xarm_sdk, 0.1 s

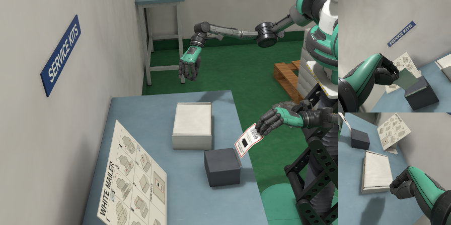R 543 -151 1035, -1 13 -99, 60 79 10, 0, tips 14 39 124, 21 48 125, 4 49 125, -12 51 122, -28 90 109. L 336 258 1042, 82 7 -57, -57 -5 -82, 0, tips 16 -42 124, 21 -53 125, 4 -52 125, -12 -48 121, -27 -50 110. Base. Camera 595 1316 1830, 4 -83 -55, -100 0 -7
right.set_servo_cartesian([542.8, -150.6, 1034.9, 174.4, -4.8, 143.5])
right.set_gripper_position(0)
right.move_thumb(14.0, 38.7, 124.0)
right.move_index(21.3, 48.1, 124.9)
right.move_middle(4.3, 49.3, 124.7)
right.move_ring(-12.2, 50.9, 121.5)
right.move_little(-28.1, 90.2, 108.9)
left.set_servo_cartesian([336.5, 258.0, 1041.6, -124.9, -0.1, -84.8])
left.set_gripper_position(0)
left.move_thumb(16.0, -42.3, 123.8)
left.move_index(21.3, -53.4, 125.5)
left.move_middle(4.5, -52.1, 125.0)
left.move_ring(-11.7, -47.8, 120.9)
left.move_little(-27.3, -50.2, 109.5)
base.move(0.0, 0.0, 0.0)

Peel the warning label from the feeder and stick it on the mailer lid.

right.set_servo_cartesian([542.7, -150.5, 1035.0, 174.4, -4.8, 143.5])
right.move_thumb(14.2, 42.8, 122.6)
right.move_index(21.9, 50.1, 124.8)
right.move_middle(4.3, 49.6, 125.1)
right.move_ring(-12.3, 51.7, 121.5)
right.move_little(-27.7, 90.4, 109.0)
left.set_servo_cartesian([336.9, 258.0, 1042.3, -124.7, -0.2, -84.7])
left.move_thumb(16.8, -56.1, 118.5)
left.move_index(20.5, -45.4, 122.6)
left.move_middle(4.7, -47.1, 122.5)
left.move_ring(-11.9, -47.1, 120.3)
left.move_little(-27.3, -50.9, 109.5)
base.move(0.0, 0.1, 0.0)
